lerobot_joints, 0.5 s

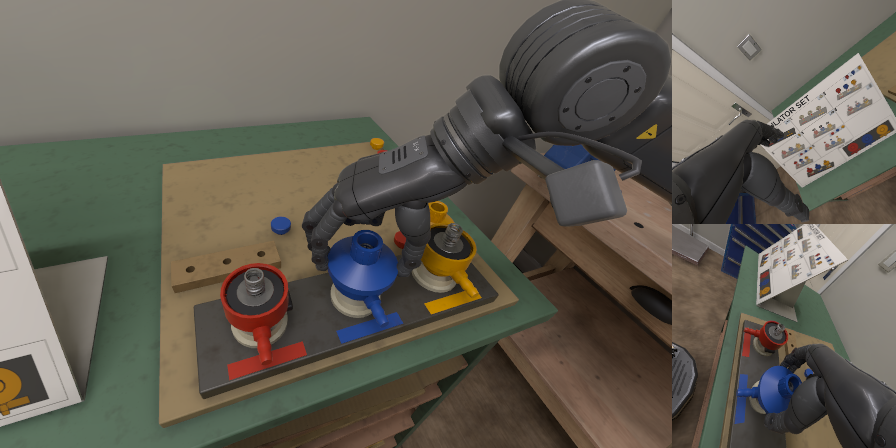R joints 117 65 -69 128 -69 75 -172, 384 -159 97, 0 0 -100, 48 88 0, 68, tips 14 5 125, 23 88 125, 6 88 125, -10 40 61, -21 40 55. L joints 36 122 31 93 122 -99 19, 329 401 333, 0 0 -100, -100 0 0, 96, tips 15 12 123, 21 -106 124, 4 -106 125, -13 -107 122, -28 -104 102. Torso joints 130. Base. Head -22 30. Camera 204 -33 345, 66 -32 -68, -36 -93 9
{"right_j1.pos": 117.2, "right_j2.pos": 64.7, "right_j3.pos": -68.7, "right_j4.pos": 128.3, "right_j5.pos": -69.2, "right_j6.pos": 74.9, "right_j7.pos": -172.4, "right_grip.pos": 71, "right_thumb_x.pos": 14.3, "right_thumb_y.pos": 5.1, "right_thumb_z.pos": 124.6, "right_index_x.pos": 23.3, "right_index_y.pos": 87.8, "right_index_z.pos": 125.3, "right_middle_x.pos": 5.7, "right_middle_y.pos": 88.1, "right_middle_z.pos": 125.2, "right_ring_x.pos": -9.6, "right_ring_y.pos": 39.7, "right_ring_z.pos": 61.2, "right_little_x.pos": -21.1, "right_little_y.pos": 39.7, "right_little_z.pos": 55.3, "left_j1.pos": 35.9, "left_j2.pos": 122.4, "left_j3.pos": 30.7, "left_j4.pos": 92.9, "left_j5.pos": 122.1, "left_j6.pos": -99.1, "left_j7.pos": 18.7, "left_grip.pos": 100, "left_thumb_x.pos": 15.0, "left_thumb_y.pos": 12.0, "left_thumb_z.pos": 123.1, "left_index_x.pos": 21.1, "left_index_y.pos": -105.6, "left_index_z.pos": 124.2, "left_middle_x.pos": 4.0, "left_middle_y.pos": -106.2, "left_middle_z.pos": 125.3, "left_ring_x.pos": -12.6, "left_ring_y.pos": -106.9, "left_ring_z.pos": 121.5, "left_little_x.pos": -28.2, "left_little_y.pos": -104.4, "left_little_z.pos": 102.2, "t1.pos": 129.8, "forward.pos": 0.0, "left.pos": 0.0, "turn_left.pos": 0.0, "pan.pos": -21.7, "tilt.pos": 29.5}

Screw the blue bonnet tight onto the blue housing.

{"right_j1.pos": 84.1, "right_j2.pos": 47.1, "right_j3.pos": -26.5, "right_j4.pos": 125.9, "right_j5.pos": -76.8, "right_j6.pos": 100.1, "right_j7.pos": -172.4, "right_grip.pos": 55, "right_thumb_x.pos": 16.0, "right_thumb_y.pos": 26.3, "right_thumb_z.pos": 123.5, "right_index_x.pos": 22.6, "right_index_y.pos": 76.6, "right_index_z.pos": 125.2, "right_middle_x.pos": 6.0, "right_middle_y.pos": 76.8, "right_middle_z.pos": 124.0, "right_ring_x.pos": -9.5, "right_ring_y.pos": 40.6, "right_ring_z.pos": 57.6, "right_little_x.pos": -21.3, "right_little_y.pos": 40.9, "right_little_z.pos": 52.1, "left_j1.pos": 36.0, "left_j2.pos": 122.4, "left_j3.pos": 30.7, "left_j4.pos": 92.8, "left_j5.pos": 122.1, "left_j6.pos": -99.2, "left_j7.pos": 18.6, "left_grip.pos": 100, "left_thumb_x.pos": 15.0, "left_thumb_y.pos": 12.0, "left_thumb_z.pos": 123.1, "left_index_x.pos": 21.1, "left_index_y.pos": -105.6, "left_index_z.pos": 124.2, "left_middle_x.pos": 4.0, "left_middle_y.pos": -106.2, "left_middle_z.pos": 125.3, "left_ring_x.pos": -12.6, "left_ring_y.pos": -106.9, "left_ring_z.pos": 121.5, "left_little_x.pos": -28.2, "left_little_y.pos": -104.4, "left_little_z.pos": 102.2, "t1.pos": 129.3, "forward.pos": -0.1, "left.pos": 0.0, "turn_left.pos": 0.0, "pan.pos": -21.6, "tilt.pos": 29.6}
